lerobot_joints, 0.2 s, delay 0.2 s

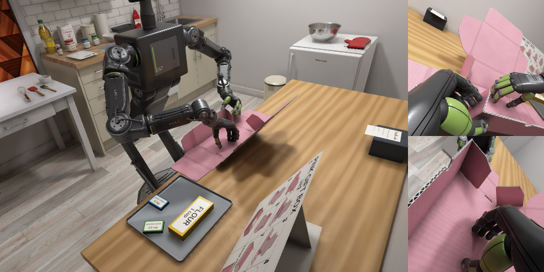R joints 50 37 -62 100 73 -59 -36, 460 -64 858, 16 0 -99, 11 99 2, 47, tips 15 15 124, 21 77 126, 4 78 125, -13 78 121, -28 80 109. L joints 4 59 -51 125 127 17 -11, 370 88 900, 21 -93 -31, -98 -19 -8, 28, tips 14 -22 125, 21 -66 126, 4 -64 126, -12 -64 122, -28 -64 109. Torso joints 434. Base. Camera 1023 -828 1519, -56 62 -55, 78 63 -7
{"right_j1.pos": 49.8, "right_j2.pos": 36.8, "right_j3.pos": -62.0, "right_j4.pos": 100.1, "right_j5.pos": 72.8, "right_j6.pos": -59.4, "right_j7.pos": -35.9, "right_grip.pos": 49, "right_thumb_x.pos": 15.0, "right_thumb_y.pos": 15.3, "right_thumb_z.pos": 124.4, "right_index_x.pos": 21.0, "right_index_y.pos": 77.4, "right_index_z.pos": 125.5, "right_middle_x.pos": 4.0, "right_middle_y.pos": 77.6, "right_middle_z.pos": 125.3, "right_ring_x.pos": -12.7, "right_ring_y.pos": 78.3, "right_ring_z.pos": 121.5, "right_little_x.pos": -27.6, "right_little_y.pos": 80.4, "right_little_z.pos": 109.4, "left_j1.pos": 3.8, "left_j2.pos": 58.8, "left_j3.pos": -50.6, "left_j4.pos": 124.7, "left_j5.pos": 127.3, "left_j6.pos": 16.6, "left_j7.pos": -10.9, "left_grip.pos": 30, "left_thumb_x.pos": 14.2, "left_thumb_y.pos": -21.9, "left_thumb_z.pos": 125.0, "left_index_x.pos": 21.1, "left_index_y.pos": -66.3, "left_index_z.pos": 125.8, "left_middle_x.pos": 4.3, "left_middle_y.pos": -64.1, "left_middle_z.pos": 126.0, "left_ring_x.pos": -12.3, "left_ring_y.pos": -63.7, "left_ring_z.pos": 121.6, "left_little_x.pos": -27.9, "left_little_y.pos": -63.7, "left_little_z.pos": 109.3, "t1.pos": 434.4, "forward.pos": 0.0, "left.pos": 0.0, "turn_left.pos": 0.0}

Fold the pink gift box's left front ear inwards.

{"right_j1.pos": 48.5, "right_j2.pos": 36.5, "right_j3.pos": -62.8, "right_j4.pos": 98.7, "right_j5.pos": 72.3, "right_j6.pos": -58.3, "right_j7.pos": -37.1, "right_grip.pos": 33, "right_thumb_x.pos": 17.0, "right_thumb_y.pos": 24.5, "right_thumb_z.pos": 124.6, "right_index_x.pos": 22.1, "right_index_y.pos": 80.4, "right_index_z.pos": 125.5, "right_middle_x.pos": 4.0, "right_middle_y.pos": 76.8, "right_middle_z.pos": 124.9, "right_ring_x.pos": -12.7, "right_ring_y.pos": 78.1, "right_ring_z.pos": 121.4, "right_little_x.pos": -27.6, "right_little_y.pos": 80.3, "right_little_z.pos": 109.4, "left_j1.pos": 21.2, "left_j2.pos": 62.4, "left_j3.pos": -66.9, "left_j4.pos": 126.9, "left_j5.pos": 147.5, "left_j6.pos": 20.4, "left_j7.pos": -23.8, "left_grip.pos": 15, "left_thumb_x.pos": 15.5, "left_thumb_y.pos": -31.2, "left_thumb_z.pos": 122.7, "left_index_x.pos": 21.1, "left_index_y.pos": -60.9, "left_index_z.pos": 124.5, "left_middle_x.pos": 4.3, "left_middle_y.pos": -60.9, "left_middle_z.pos": 124.6, "left_ring_x.pos": -12.3, "left_ring_y.pos": -58.8, "left_ring_z.pos": 121.6, "left_little_x.pos": -27.9, "left_little_y.pos": -59.9, "left_little_z.pos": 109.3, "t1.pos": 433.7, "forward.pos": 0.0, "left.pos": 0.1, "turn_left.pos": 0.0}
